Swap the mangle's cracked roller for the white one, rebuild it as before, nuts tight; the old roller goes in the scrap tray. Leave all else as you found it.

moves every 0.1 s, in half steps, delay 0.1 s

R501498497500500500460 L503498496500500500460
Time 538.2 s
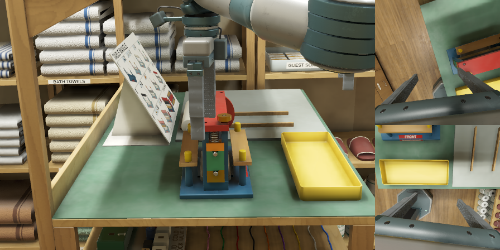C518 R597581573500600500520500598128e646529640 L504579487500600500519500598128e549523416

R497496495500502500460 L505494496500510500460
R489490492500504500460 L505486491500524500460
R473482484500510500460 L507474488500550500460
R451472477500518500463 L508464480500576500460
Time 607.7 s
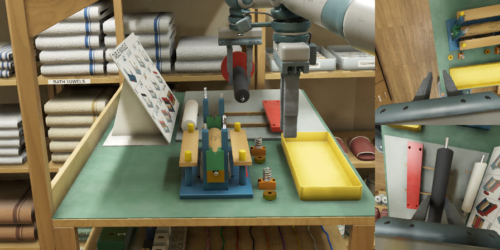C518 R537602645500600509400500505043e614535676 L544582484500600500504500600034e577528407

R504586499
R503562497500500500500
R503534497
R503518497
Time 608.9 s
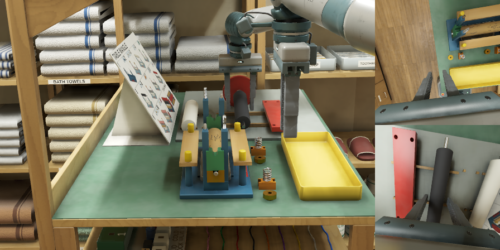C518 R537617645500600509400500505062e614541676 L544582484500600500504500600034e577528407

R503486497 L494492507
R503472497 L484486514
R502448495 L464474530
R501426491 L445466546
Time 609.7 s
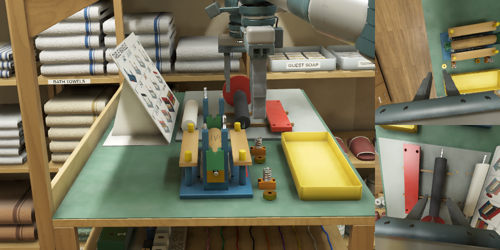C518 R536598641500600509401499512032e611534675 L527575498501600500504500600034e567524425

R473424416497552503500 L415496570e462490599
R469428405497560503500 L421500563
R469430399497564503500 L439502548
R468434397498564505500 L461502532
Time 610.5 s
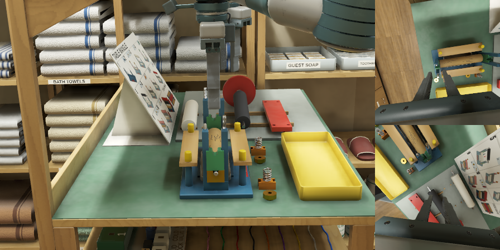C518 R524576606500600505437497577032e591523653 L510575511500600500504500600034e561522444

R464490385495574504500e442490413
R463498384495574504500e445494409
R464502385494572502500e448498406
R467502393496568501500
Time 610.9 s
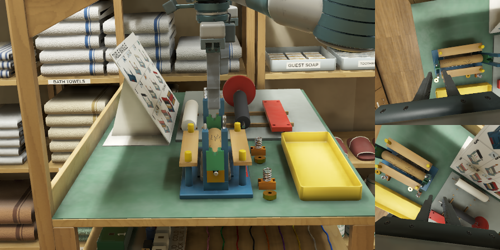C518 R517575586500600502477498597032e582521638 L510575511500600500504500600034e561522444

R474500418496554501500
R484500444497536503500
R492500473499518503500
hold
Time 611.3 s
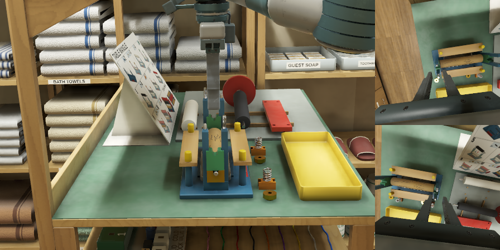C518 R513576574500600500503500600032e578521629 L510575511500600500504500600034e561522444

R501498497500502500500
L503498501
hold
hold
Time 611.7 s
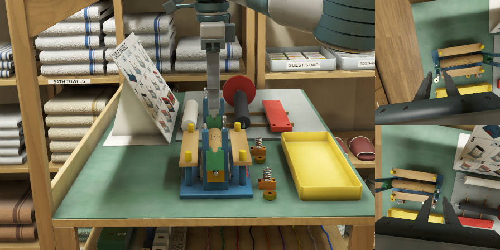C518 R513576574500600500504500600032e577521628 L510575511500600500504500600034e561522444

R503498501
hold
L502498499
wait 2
R502506499 L504506499
R502518499 L504518499
R502538499 L504540499
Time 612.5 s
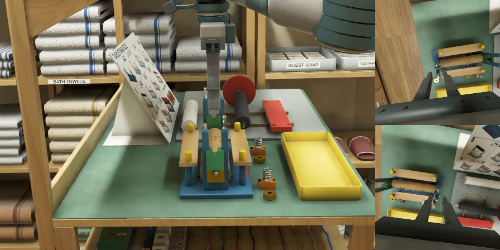C518 R513577574500600500504500600032e577521628 L510577511500600500504500600034e561523444

R503556501 L502558499
R503570501498500501500 L502572499500498500500
R503578501 L500576500
R504578500e499542503 L503580501e497542499
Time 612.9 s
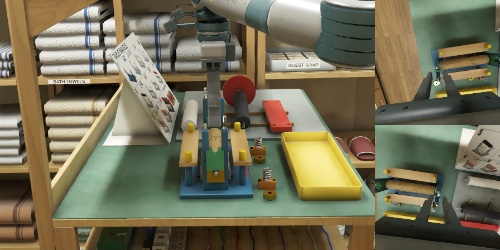C518 R513588574500600500504500600032e577528630 L510588511500600500503500600034e560530443

R504578499 L503578501
R502568499 L504568500
R502556499 L502556499
R502536499 L502538499
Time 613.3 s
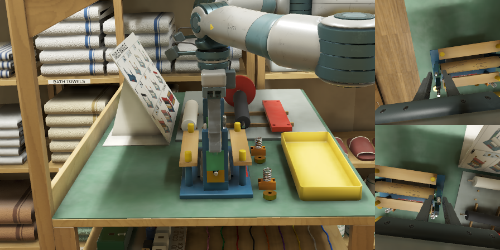C518 R513601574500600500504500600032e577535630 L510601511500600500503500600034e560536442

R504522500 L502522499
R503508501 L503510501
R503502501
hold
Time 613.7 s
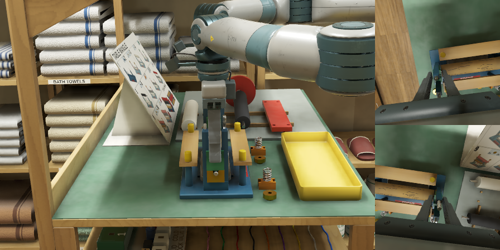C518 R513604574500600500504500600032e577537630 L510605511500600500503500600034e560538442

hold
R502498499500500500468 L502496499500500500466
hold
hold
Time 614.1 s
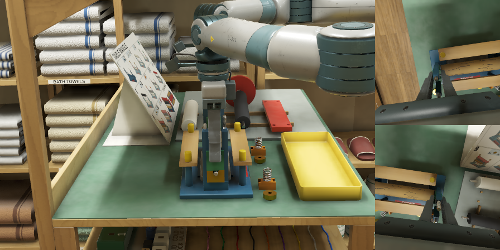C518 R513604574500600500504500600022e577537630 L510605511500600500503500600022e560538442

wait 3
R503484501 L503482501
R503466501 L503464501
R503440501 L503438501
R504420499 L502420499
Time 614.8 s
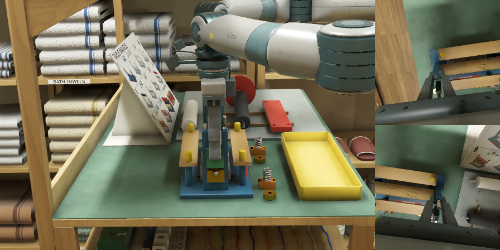C518 R513601574500600500504500600022e577534630 L510601511500600500503500600022e560536442

R504410499e498450490 L502408499e500450506
R504406499 L502402499e499446513
R503406501 L502402499e499446515
R503406501 L503404501e500450517
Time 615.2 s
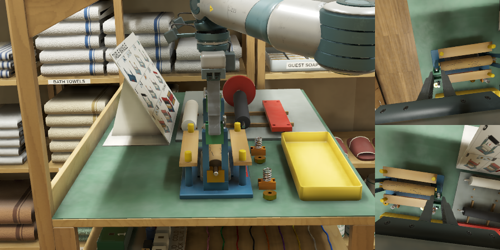C518 R513586574500600500504500600022e577525629 L510585511500600500503500600022e560526443

R503408501 L504406500
R507412502 L508410505
R522424507 L528428517
R542442516 L549450535
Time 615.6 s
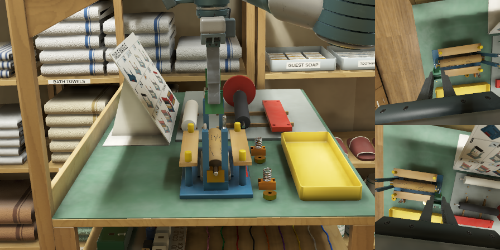C518 R513570574500600500504500600022e578517629 L511569512500600500503500600022e561518445

R574470532 L576476555
R597490543 L593494572
R607510548e547512591 L601508578e495500527
R604524545 L597518573
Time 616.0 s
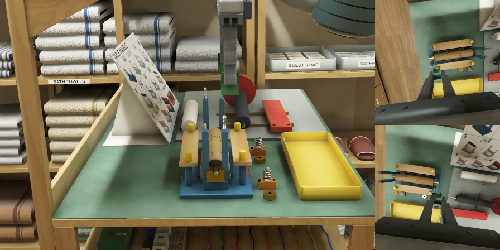C518 R526565579499600500504500600022e585516642 L524565522499600500503500600022e560517448

R586542536 L584532560
R565560527 L567552548
R542582514 L545576530
R524598508 L526594518
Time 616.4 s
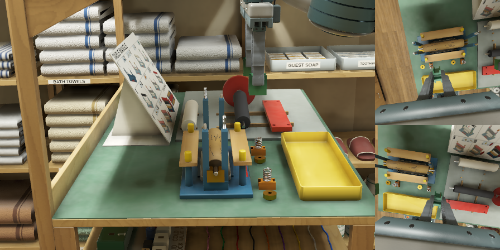C518 R540573586499600500504500600022e591522653 L538572532500600500503500600022e559520452

R511608502 L514608508
R506612500e500562506 L507614502
R503614497e500558504 L504618499
R501616497 L503618497
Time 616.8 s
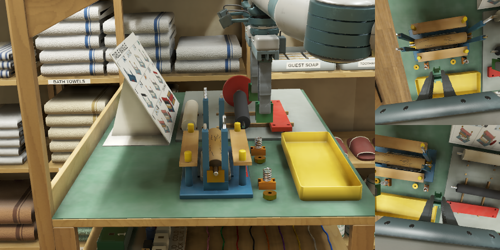C518 R542593587500600500504500600022e592533655 L540591534500600500503500600022e558532452

R502614499 L503618497e501566502
R502610499 L502614499
R502590499 L502594499
R504564499 L502570499
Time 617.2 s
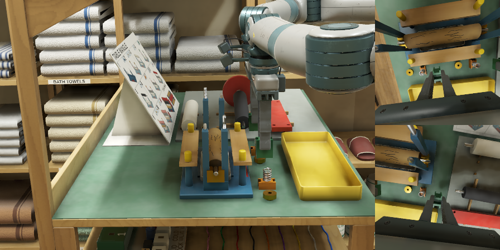C518 R542613587501600500504500600022e592543655 L540613534500600500503500600022e559544451

R502538499 L501542497
R504520499 L502524499
hold
R501502497 L504502499
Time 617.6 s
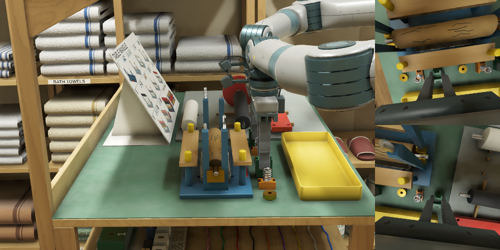C518 R542621587500600500504500600022e593546655 L540621534500600500503500600022e559548451

hold
hold
R502500499
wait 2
R502500499500500500513 L502498499500500500513
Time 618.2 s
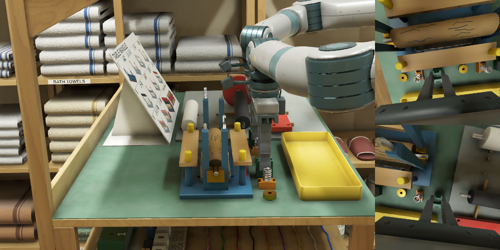C518 R542621587500600500504500600022e592546655 L540621534500600500503500600022e559548451

hold
hold
hold
R502490499 L502494499
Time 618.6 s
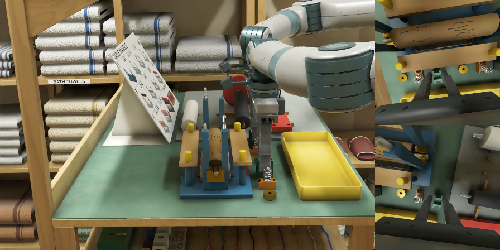C518 R542621587500600500504500600035e592546655 L540621534500600500503500600035e559548451

R502480499 L502488499
R502460499 L502472499
R501436497 L501456497
R501412497e496454500 L501438497
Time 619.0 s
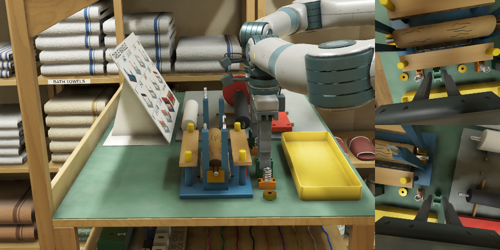C518 R542615587500600499504501600035e592544655 L540617534500600500503500600035e559546451

R502394499e496440500 L501424497
R500386504501496502500 L502412499
R495384510501490502500 L500406500500502500500e497446503
R486386520501480502521e499462498 L496402501500508500500e498440507
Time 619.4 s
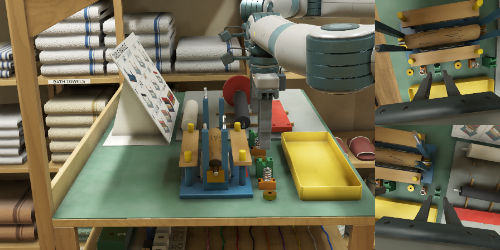C518 R541596587499600500502501600035e593533656 L540603534500600500504500600035e558537451

R476392532501470502500e505448502 L491402503500518500500
R464406547501458504500 L484406504500530500517
R451420563503446507500 L477410506500542500500
R442448575503436509500 L467418510500554500500
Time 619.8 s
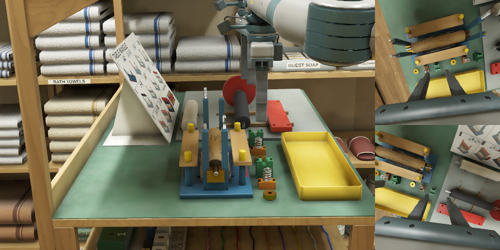C518 R535579595497600499478500598056e594524658 L537586535500600500520500598052e558527453

R434476582506430511500 L460430513500566500500
R432504587506426511500 L454448513498574501500
R434530586509426512500 L452464514498580501500
R435548584509426512500 L450480514500584500500
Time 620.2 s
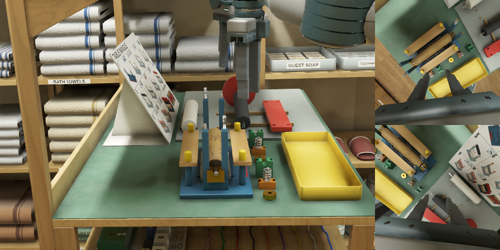C518 R523578610491600499439495579056e597525660 L529576537500600500559500581052e558522459

R437562583510428511500e503530507 L450490514501584502500
R436568581510430511500e505530507 L448498515501584502500
R436572581512430510500 L448500515501584502500
R437570579513432512500 L452502514501582502500
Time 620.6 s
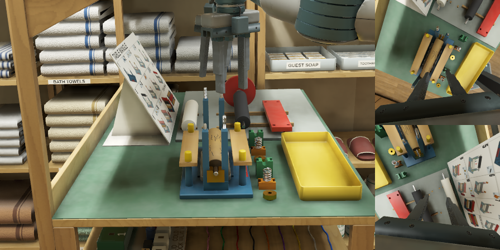C518 R512589625486599500411488545056e598531662 L519575540501600500591499540052e557522466

R441568575513434512500 L455502512501576502500
R451556563512444510500 L465502509501560502500
R464540546509460507500 L477500506501542502500
R478524527508476505500 L487498500501526502500
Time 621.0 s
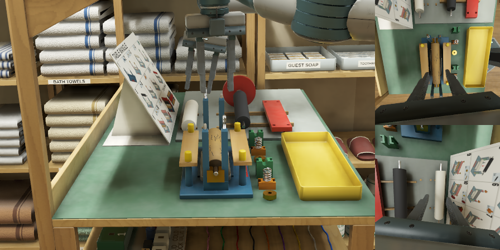C518 R502600638481598500402481510056e597536662 L512575543501600500600499502052e557523472

hold
L499498498
hold
L502498499
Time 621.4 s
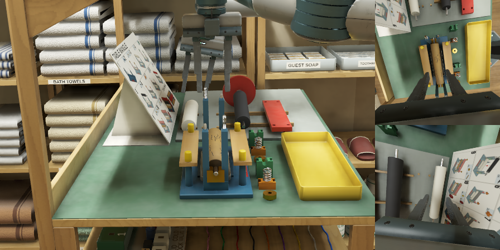C518 R501601639480598501402480505056e597537661 L511575543500600500600500496052e557523472

hold
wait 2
R502496495500498500500 L502498495e501492504
R502496493 L502498495e501492504
Le501496504
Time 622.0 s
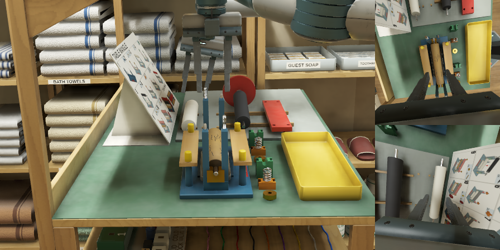C518 R501602639480598501402480505056e597537661 L511575543500600500600500496052e557522472

hold
hold
R499518503500502500500 L503506497
R495538504 L503520497
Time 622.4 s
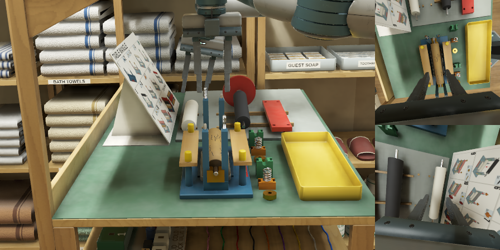C518 R501602639480598501402480505056e597538661 L511575543500600500600500496052e557522472

R491564503e490526485 L503542497
R488572502e489534481 L501562497
R487572500501500502500e486536480 L501576497
R489562498 L501580497
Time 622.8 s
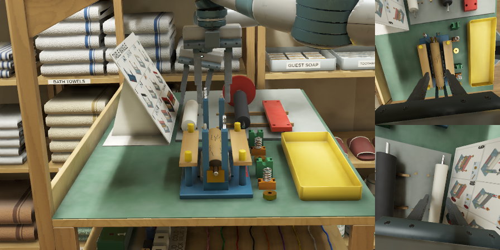C518 R498614640480598501402480506056e595543659 L511585542500600500600500496052e557527471

R493544498 L503584497
R497524499 L503584497
R499510498 L503584497
R501502497 L504582499
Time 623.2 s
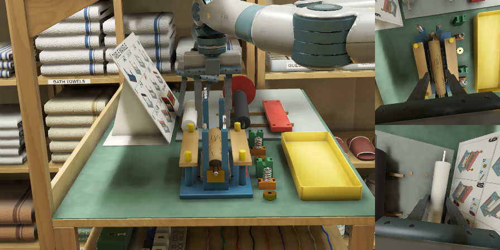C518 R497621640479598501402479505056e594546658 L511601542500600500600500496052e557537470

L502572499
L502562499501502502500
L501542497
L503524497
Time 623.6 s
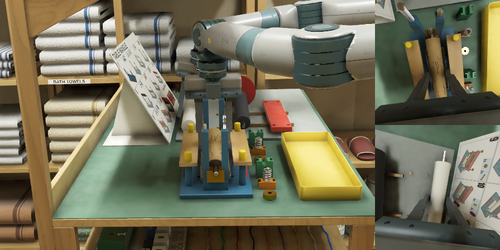C518 R497621640479598501402479505056e594546657 L511613542500600500600500496052e557544470

L503510497
hold
hold
R502496499500500500460 L502498499500500500460
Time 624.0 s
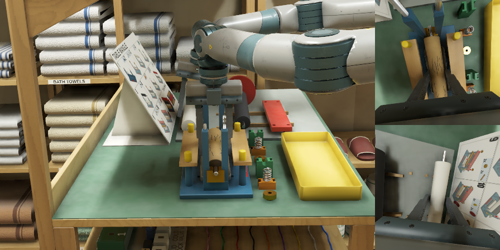C518 R497621640479598501402479505056e594546658 L511614542500600500600500496052e557545470

R502496499500500500460 L502498499500500500460
R503496497500500500460 L502498499500500500490
R501496497500500500490 L502498499500500500490
R501496497500500500490 L502498499500500500490
R501496497500500500490
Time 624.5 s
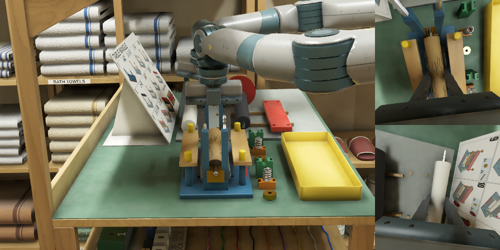C518 R497621640479598501402479506043e594546657 L512614542500600500600500496043e557545470

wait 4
R503482497 L502482499
R506464498 L502464499
R512432498 L501434497e499462503
R522406496 L503412497e498448505
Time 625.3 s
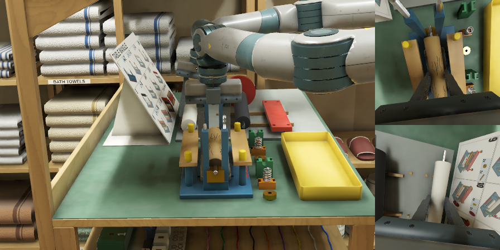C518 R497618640480598501402480506043e595544658 L511612543500600500600500496043e557542470

R527394492499500498500 L505398496
R528398490500500494500 L505398496
R527408486500500489500 L504400499
R526416484500500487500 L501402497
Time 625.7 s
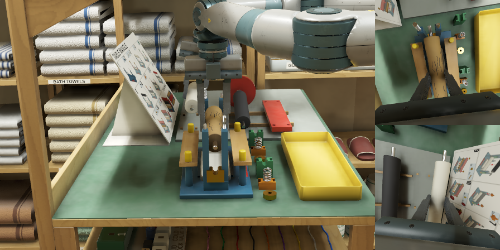C518 R501602639481598501402481506043e596536661 L512595542500600500600500496043e557532470

R527420481500498487500e484460480 L502402499
R530420483500498487500e483458478 L506402498e505448513
R532420482500498487500e483458478 L518412497e505448507
R529418481499500485500e481456473 L537424497
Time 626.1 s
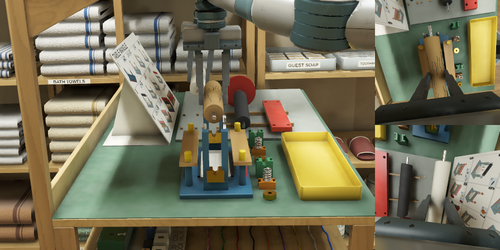C518 R506589636490599500401490505043e595529659 L512579543500600500600500496043e557523471

R529422481499500485500 L571454497
R525428482500500487500 L600476499
R520442484501500491500 L621492500
R515458488500500494500 L632498500e501506463
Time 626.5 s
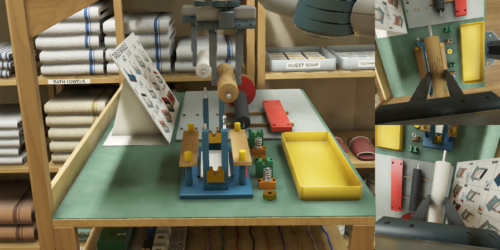C518 R510576633498600500400498505043e593522656 L524571543499600500600501496043e558520465

R511476494 L637500500499502498500e501504474
L637502500e501502480
L637502500e500504489
L632504500501502497500e500504494
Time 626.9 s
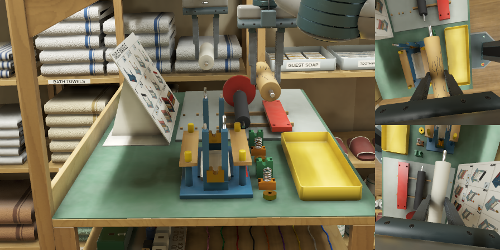C518 R511573633500600499400500505043e593521655 L547572543499600500600501495043e558520460

L620514500e498512501
L604530500e496522508
L581552500499502498500e495534510
L558570500e495546508
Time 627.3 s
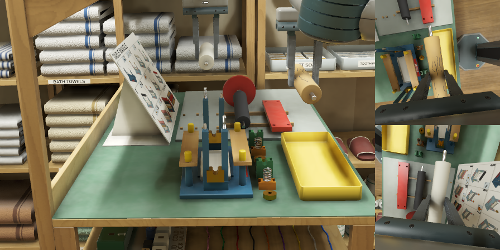C518 R511573633500600499400500505043e593521655 L567576543499600500600501494043e558523461

L533592498e495564504
L516604498e496572500
L507614497e499576496
L505614496
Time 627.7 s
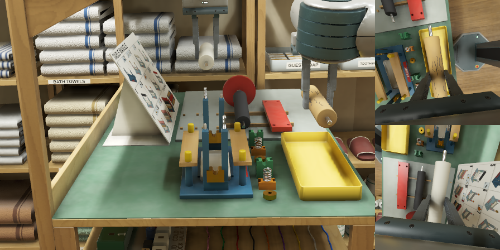C518 R511573633500600499400500505043e593521655 L573593544500600500600500494043e557535461

L503614497
L504608499
L503590497
L503564497
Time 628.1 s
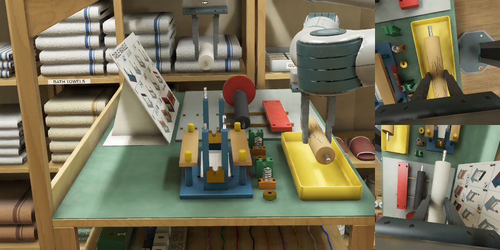C518 R511573633500600499400500505043e593522654 L573614544500600500600500494043e558548461

L501536497
L502518499
L504506499
hold
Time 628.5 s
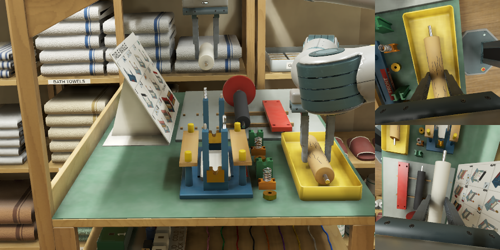C518 R511573633500600499400500505043e593522654 L573622544500600500600500494043e558552460

L503496497
hold
hold
L501500497500500500510
L501500497500500500508
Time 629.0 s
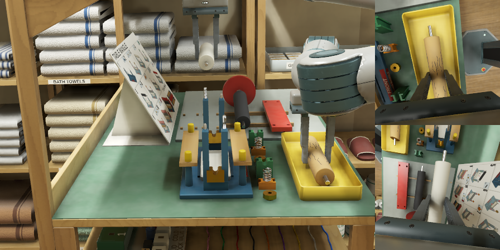C518 R511573633500600499400500505043e592522654 L573622544500600500600500494054e558552460

hold
hold
R502494489 L504492499
R504494475 L504480499
R503494445 L504458499
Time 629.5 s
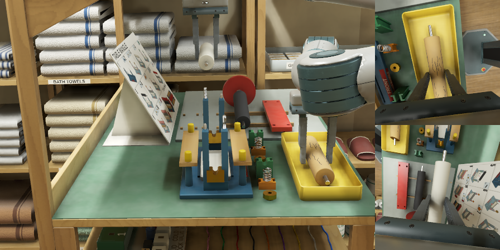C518 R511573632500600499400500505043e592522654 L573622544500600500600500494051e558551460

R504494413 L501432497
R504494385 L501406497
R503492371e462494444 L501390497
R504492366 L499384492500496500500
